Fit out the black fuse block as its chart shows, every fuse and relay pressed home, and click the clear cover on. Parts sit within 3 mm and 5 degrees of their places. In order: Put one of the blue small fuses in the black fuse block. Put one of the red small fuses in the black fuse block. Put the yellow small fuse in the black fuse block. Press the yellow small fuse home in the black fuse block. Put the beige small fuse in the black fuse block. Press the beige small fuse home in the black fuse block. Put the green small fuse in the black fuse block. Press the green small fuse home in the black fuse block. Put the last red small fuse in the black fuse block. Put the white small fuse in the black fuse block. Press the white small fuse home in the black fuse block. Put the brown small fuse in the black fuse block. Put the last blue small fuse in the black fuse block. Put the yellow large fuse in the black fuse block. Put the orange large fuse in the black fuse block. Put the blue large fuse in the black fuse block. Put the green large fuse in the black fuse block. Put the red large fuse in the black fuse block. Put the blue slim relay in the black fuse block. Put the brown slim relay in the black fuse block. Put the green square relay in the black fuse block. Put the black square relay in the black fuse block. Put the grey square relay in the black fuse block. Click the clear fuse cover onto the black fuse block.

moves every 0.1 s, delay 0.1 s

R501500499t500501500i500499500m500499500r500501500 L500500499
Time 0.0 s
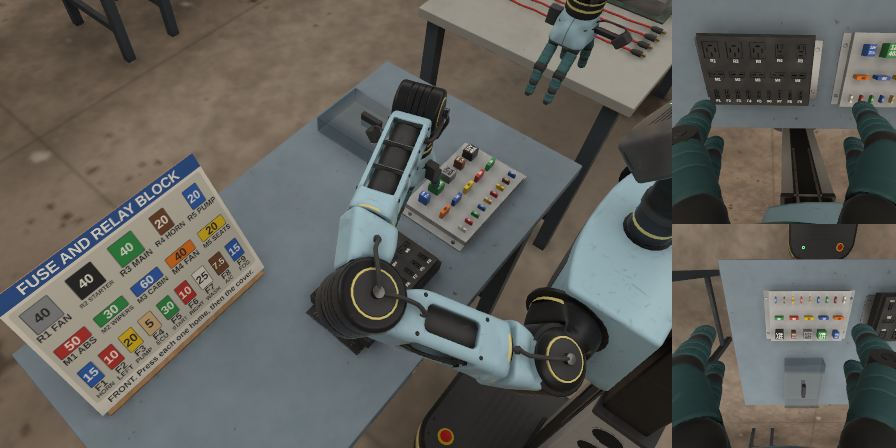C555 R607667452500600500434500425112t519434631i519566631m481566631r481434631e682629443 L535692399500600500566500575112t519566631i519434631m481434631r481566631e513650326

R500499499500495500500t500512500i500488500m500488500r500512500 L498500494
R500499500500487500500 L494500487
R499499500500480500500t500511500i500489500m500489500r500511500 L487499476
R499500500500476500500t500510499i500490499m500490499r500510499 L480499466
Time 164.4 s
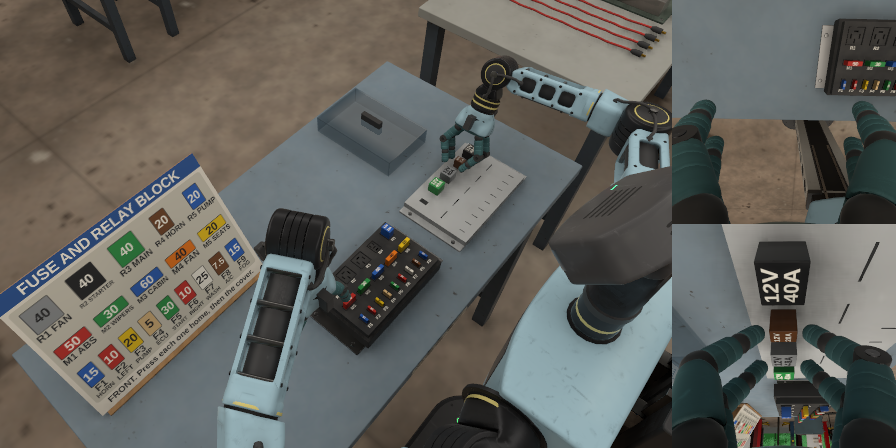C555 R575741465470589466575500434031t518476631i519524631m481523631r481477631e651689435 L494692341500600500565500576112t519566631i519434631m481434631r481566631e483657267

hold
R500500499t500506500i500495500m500495500r500505500
R500500499499500501500t500511500i500490500
Rt500505500m500495500r500505500
Rt500505500i500496500m500495500r500505500
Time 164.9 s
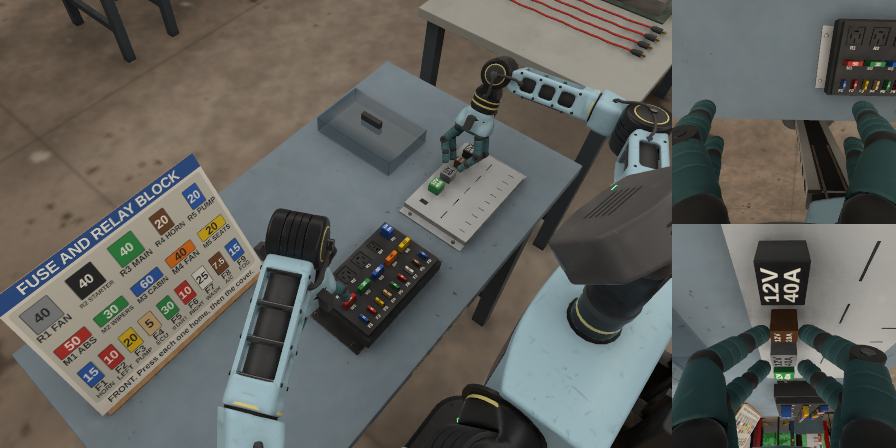C555 R575741465470589465575500434020t518482631i519519631m481520631r481480631e651689435 L494692341500600500565500576112t519566631i519434631m481434631r481566631e483657267

Rt501500500i500501500m500495500r500505500
Rt500502499i500497499m500498499r500502499
Rt500511495i500482493m500486494r500514494
Rt500519491i500470485m500475487r500525487
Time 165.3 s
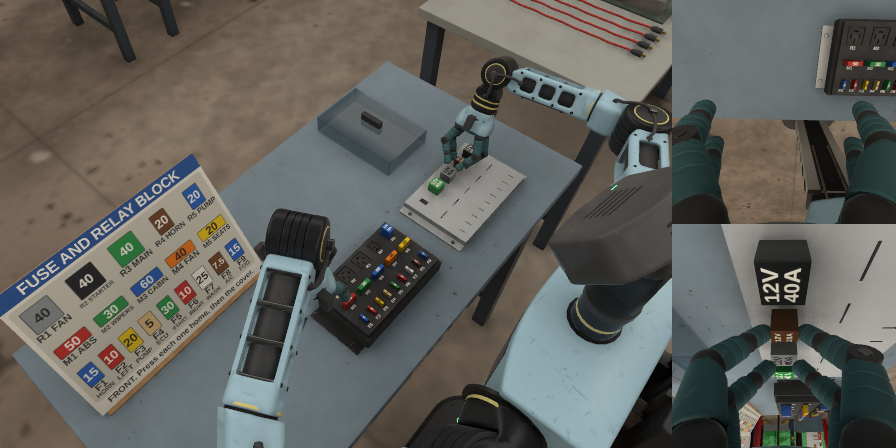C555 R575741465469589465575500434020t518482631i519519631m481515631r481485631e651689435 L494692341500600500565500576112t519566631i519434631m481434631r481566631e483657267

Rt500523489i500465481m500471483r500529483
R500498499t500521490i500466481m500480488r500520488
R500493499i500467482m500482489r500518489
R500487498t500520491i500468483m500483490r500517490e501494500
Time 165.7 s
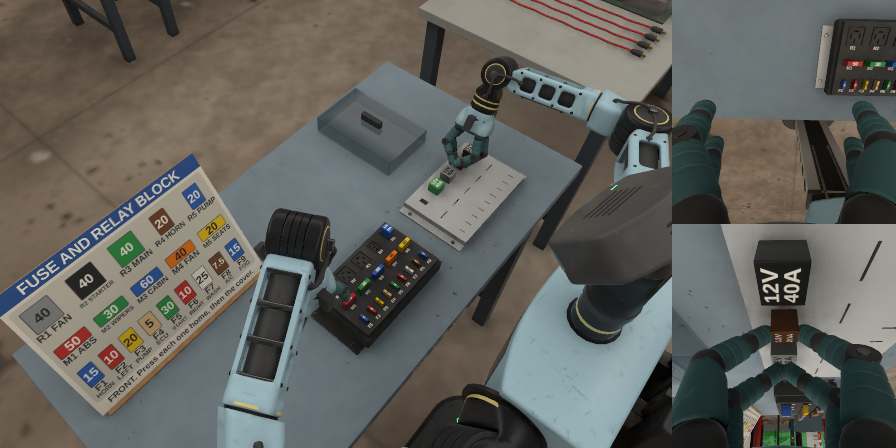C555 R575741465469588465575500434016t518484630i519517631m481505626r481495626e651689435 L494692341500600500565500576112t519566631i519434631m481434631r481566631e483657267

R500479497
R498472495
R491463488
R482457479
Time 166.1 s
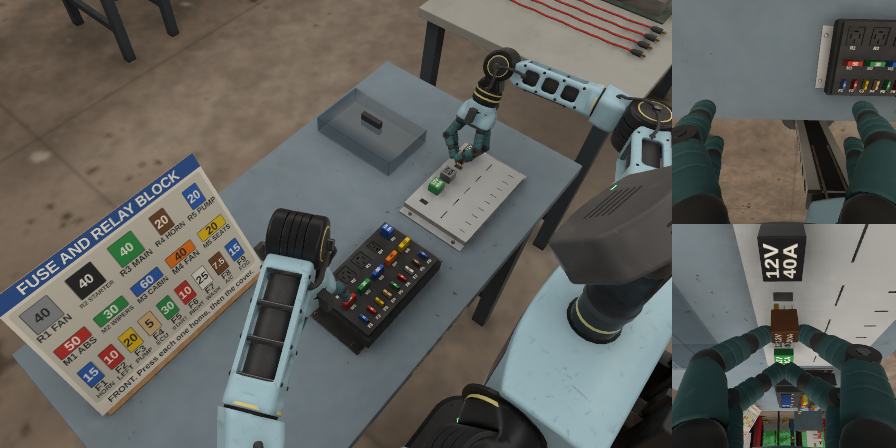C555 R574733464469589465575500434016t518484630i519517631m481505627r481495627e651686435 L494692341500600500565500576112t519566631i519434631m481434631r481566631e483657267

R472461468t500519492i500469484m500484491r500516491
R465471459
R459483453500500500500
R457492449
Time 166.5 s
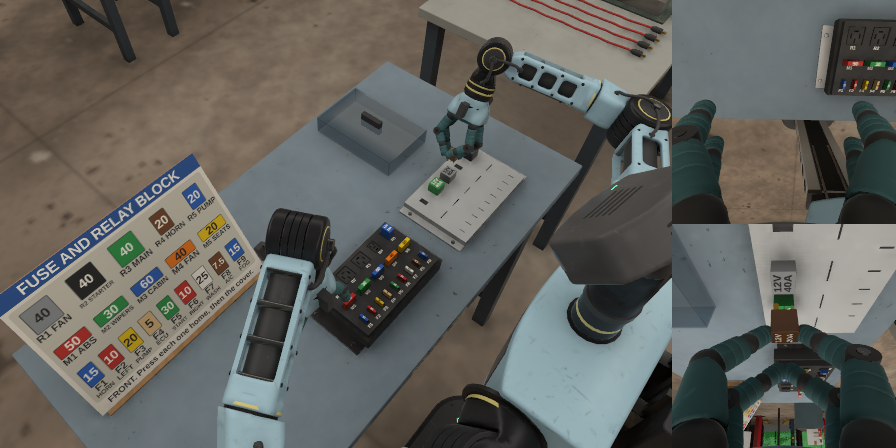C555 R565722454469589466575500434016t518484630i519517631m481505627r481495627e649686436 L494692341500600500565500576112t519566631i519434631m481434631r481566631e483657267

R456497448500500500500
R456499448
R456499448
R456499448
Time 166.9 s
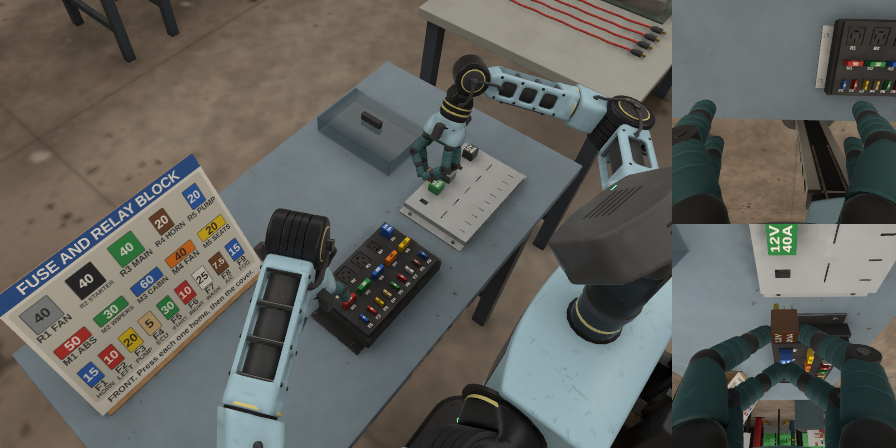C555 R549721435470589466575500434016t518484630i519517631m481505627r481495627e639689439 L494692341500600500565500576112t519566631i519434631m481434631r481566631e483657268

R455499448
R455499448e456505504
R456499448
R457500449
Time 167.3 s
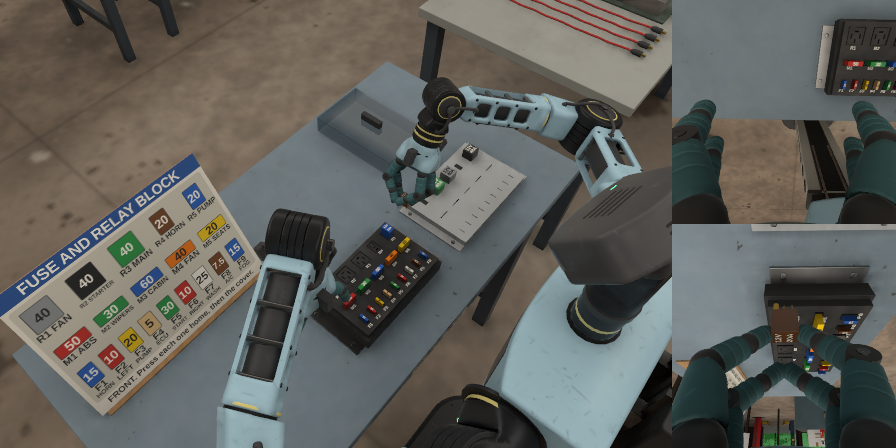C555 R534721418470589466575500434016t518484630i519517631m481505627r481495627e624691440 L494692341500600500565500576112t519566631i519434631m481434631r481566631e483657268

R462504455
R468509463
R478514474
R487516484
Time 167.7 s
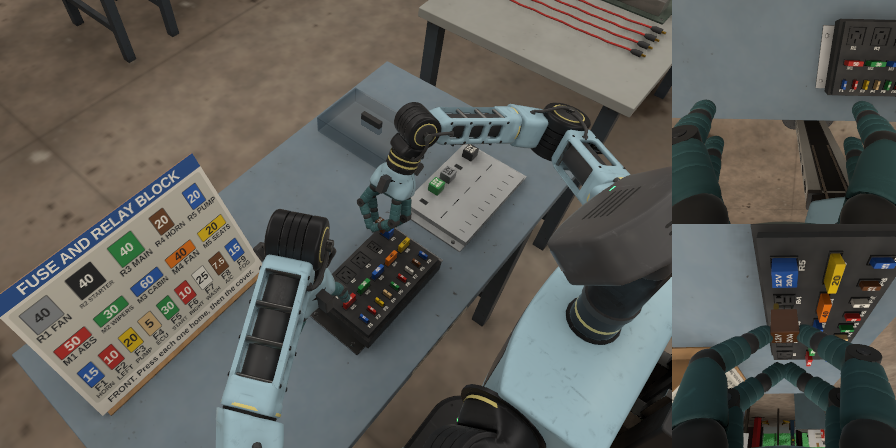C555 R523723406470589466575500434016t518484630i519517631m481505627r481495627e614693439 L493692340500600500565500576112t519566631i519434631m481434631r481566631e483657267

R495516492
R499513496
hold
R501504499
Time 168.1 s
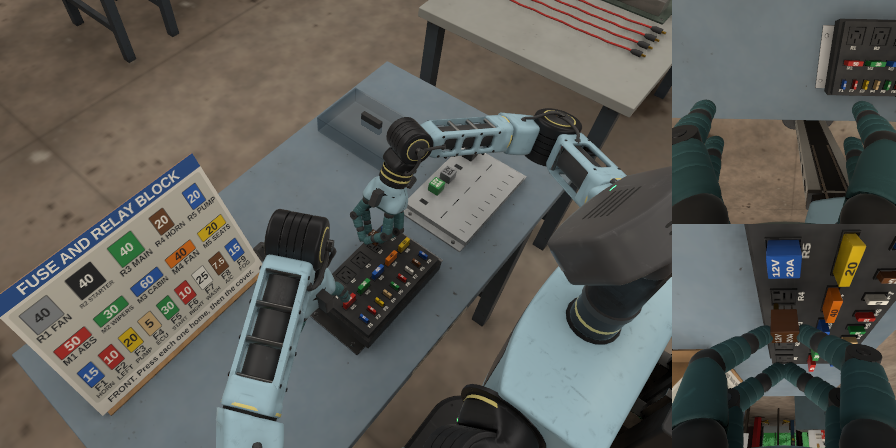C555 R521728403470589466575500434016t518484630i519517631m481505627r481495627e611695438 L494692340500600500565500576112t519566631i519434631m481434631r481566631e483657267

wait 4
R501499500
hold
R501499501
hold
